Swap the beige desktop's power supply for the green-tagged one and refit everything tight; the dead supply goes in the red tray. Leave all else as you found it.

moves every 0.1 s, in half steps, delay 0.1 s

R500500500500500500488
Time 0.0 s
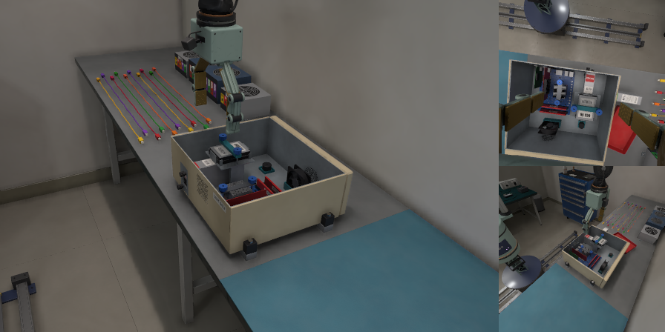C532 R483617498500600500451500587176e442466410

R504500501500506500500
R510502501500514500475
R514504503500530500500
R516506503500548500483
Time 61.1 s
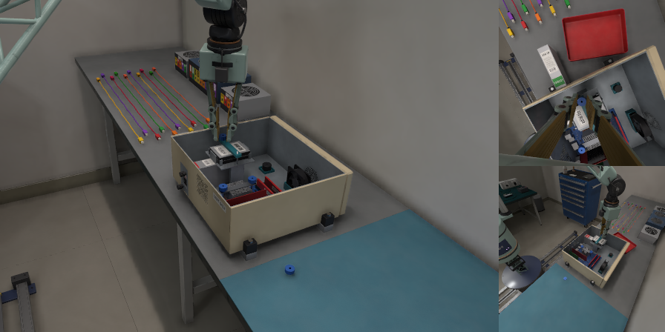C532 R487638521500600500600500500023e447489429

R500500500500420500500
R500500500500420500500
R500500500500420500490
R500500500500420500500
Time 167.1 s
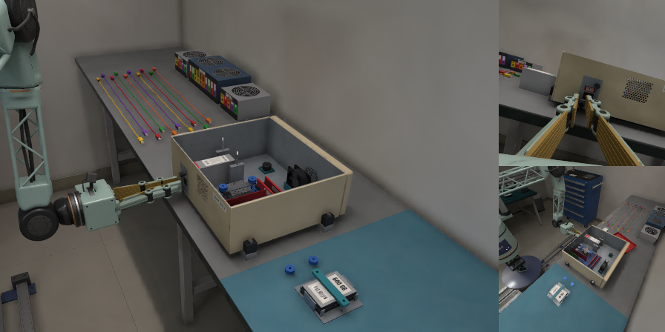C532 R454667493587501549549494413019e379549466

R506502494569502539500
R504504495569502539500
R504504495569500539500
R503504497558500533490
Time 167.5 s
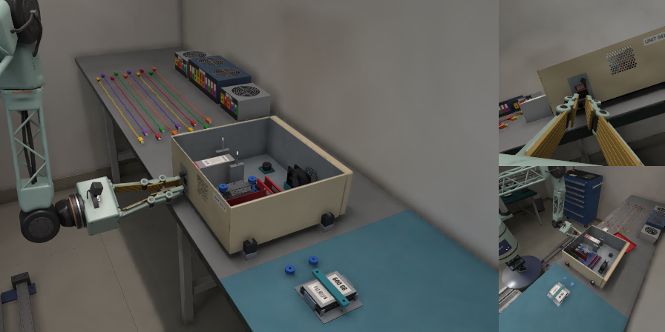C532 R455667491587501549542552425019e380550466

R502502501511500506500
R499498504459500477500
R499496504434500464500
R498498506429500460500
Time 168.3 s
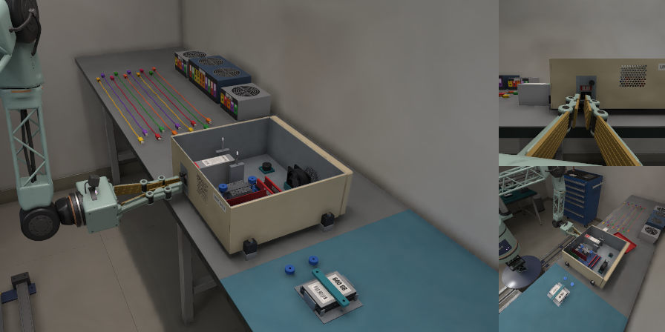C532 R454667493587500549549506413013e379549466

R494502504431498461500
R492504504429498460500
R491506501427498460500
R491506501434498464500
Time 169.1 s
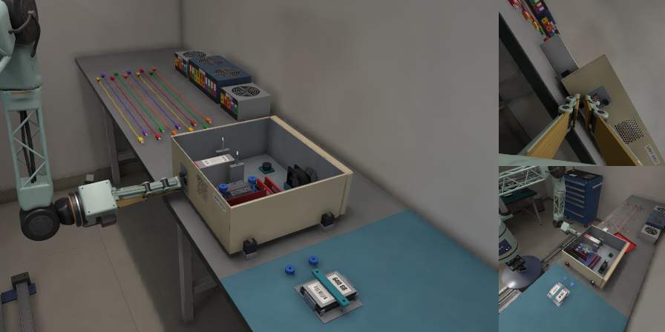C532 R453668495587501550531422446013e378550466

hold
R496498494529500519510
R496496492558502535506
R498496493568502541500
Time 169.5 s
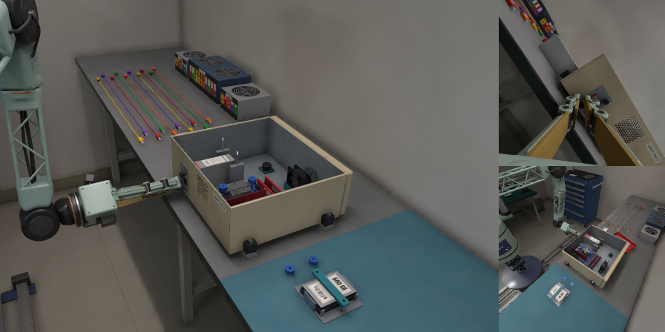C532 R453668494587500550535428440014e378550466

R503496497569502539500
R506498494569502539500
R505498493569500539500
R506500494569500539500
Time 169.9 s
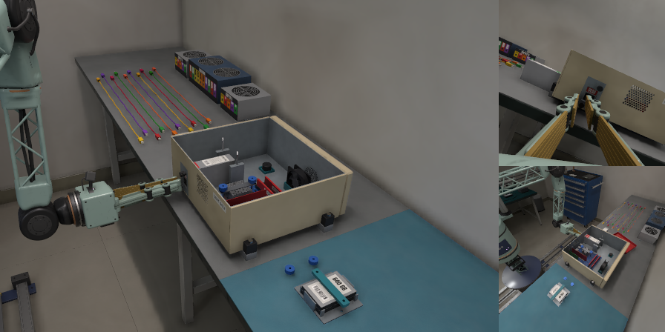C532 R453667493587501549548479415019e378549466

R506502496569502539500
R506502496569502539500
R504502495569500539500
R506504496569500539500
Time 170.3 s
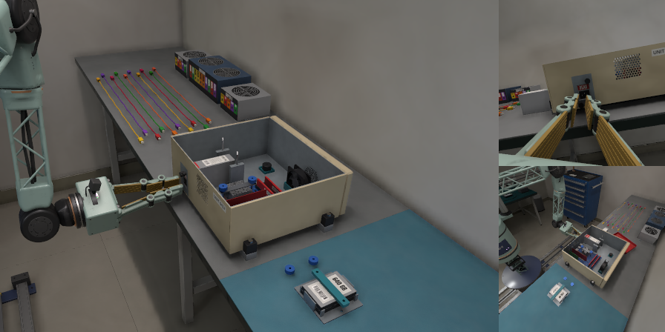C532 R454667492587501549545538419019e379550466

R503504497558502533490
R502502501511502506500
R499498504459500477500
R498496506435500462500
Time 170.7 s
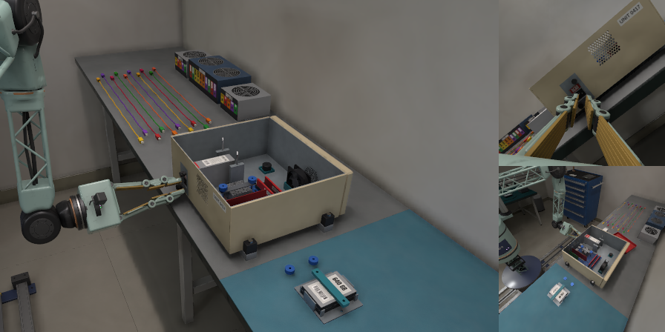C532 R455668491587500549534571438018e380551467

R496496505431498461500
R496498505429498460500
R496498505431498461494
R496500505431498461500
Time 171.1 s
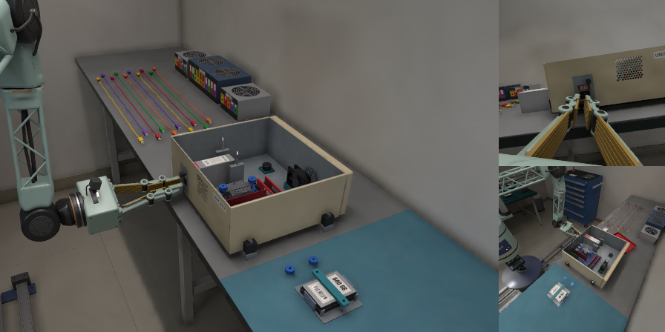C532 R454667492587501549548520415013e379549466

R494502504431498461500
R492502504431498461500
R490504503431498461500
R491504501429498460500
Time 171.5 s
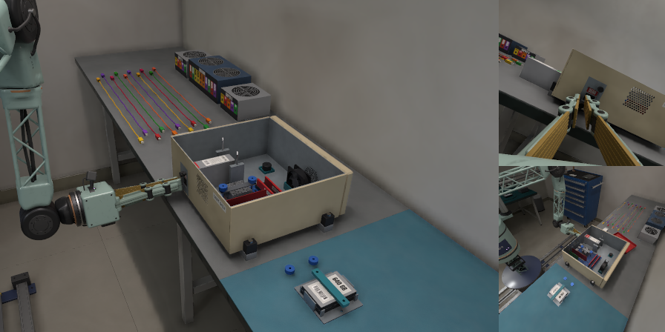C532 R454667494587500549545462419013e379550466

R489504500434498464500
R490504499461500478500
R492502497487500493500
hold
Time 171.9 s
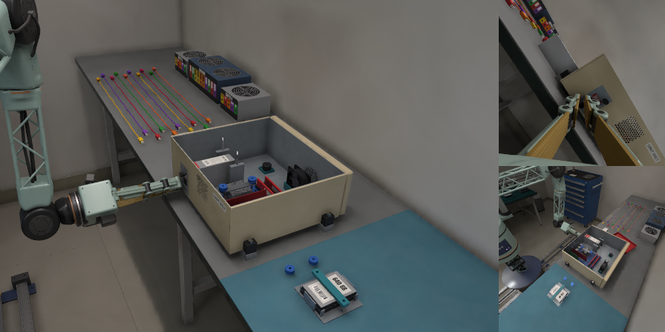C532 R453668495587500549531422445013e378550466

R493500495
R493500495507500505510
R494498494531500520506
R496496492556500533500
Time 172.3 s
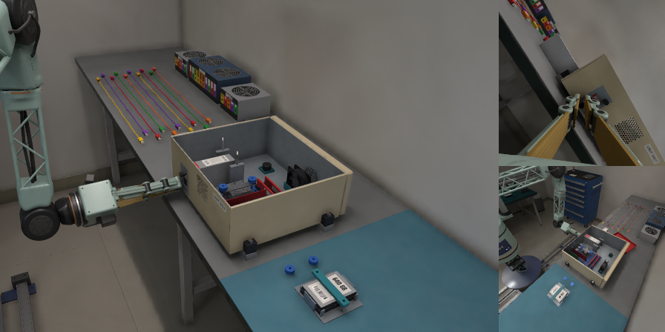C532 R453668494587500549532423445014e378550466

R503496497569500539500
R506498496570502542500
R506496496568502541500
R506498494569500539500
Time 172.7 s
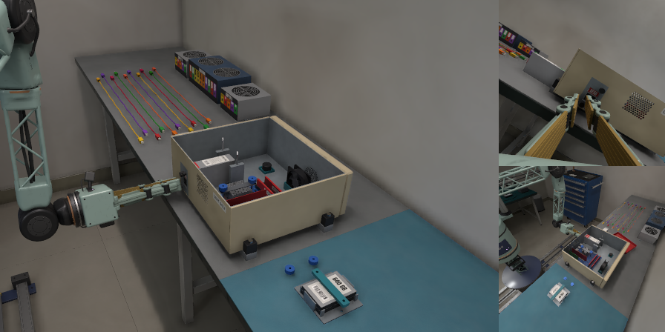C532 R453667493587501549547467418019e378550466

R506500494569500539500
R504502495569502539500
R504502495569502539500
R506504496569502539500
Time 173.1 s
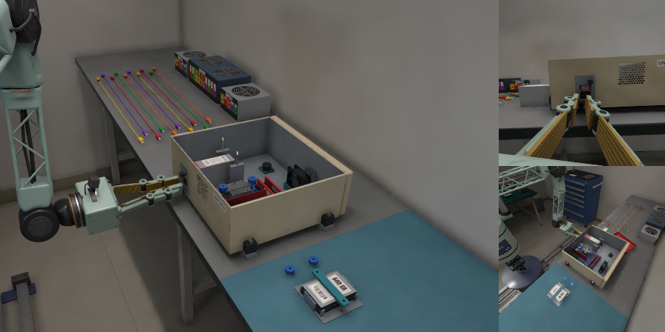C532 R454667492587501550548526416019e379549466

R506504496569500539500
R503504497554500532490
R500500500506500502500
R499496504456500474500
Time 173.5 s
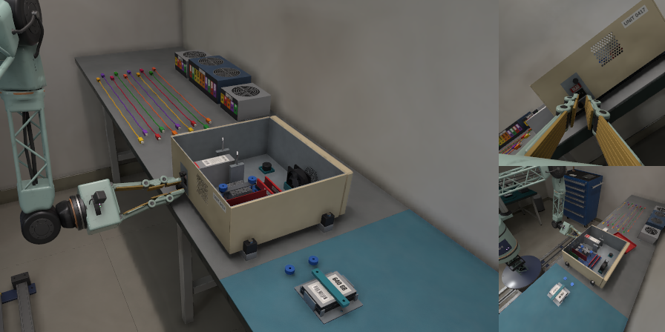C532 R455668491587501550534573440018e380551467

R499496504433500462500
R498498506429500460500
R498498506429500460494
R496500505429498460500
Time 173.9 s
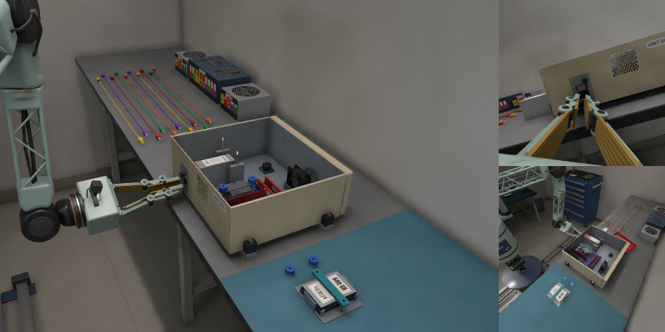C532 R455667492587501549546534418013e379549466

R496500505431498461500
R494502504432498459500
R492502504431498461500
R492504504431498461500
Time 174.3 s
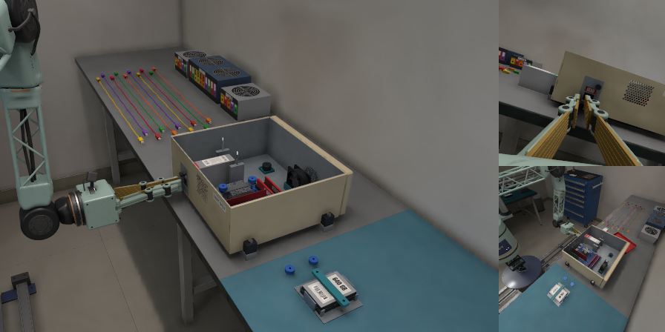C532 R454667493587500549547474416013e379550466

R491504501429498460500
R491504501436500465500
R492502499462498480500
hold
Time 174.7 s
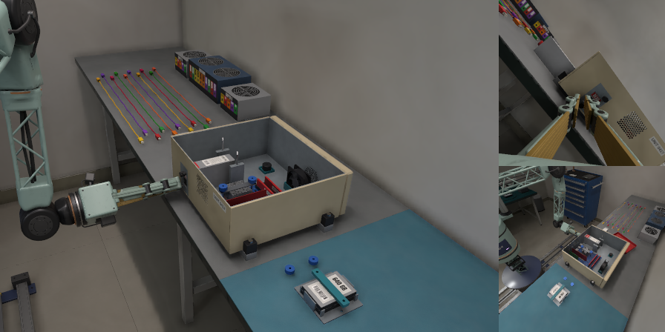C532 R453668494587500549533425442013e378550466

R493500495
hold
R493500495509502505510
R496498494535502521506
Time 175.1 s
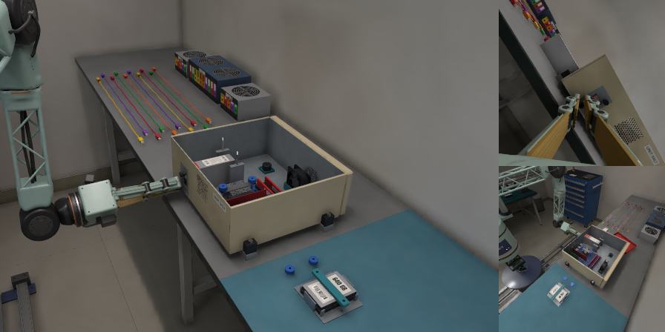C532 R453668495587500550531421446013e378550466

R496496492559500536500
R500496494568500541500
R506496496571500540500
R506498496569502539500
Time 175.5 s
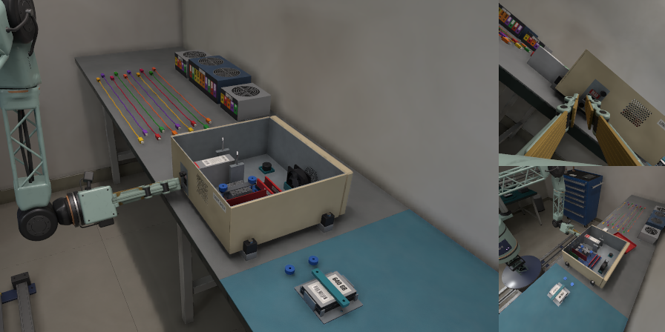C532 R453667493587501550544454423019e378549466

R506500496569502539500
R504498495569500539500
R506500494569500539500
R506502494569502539500
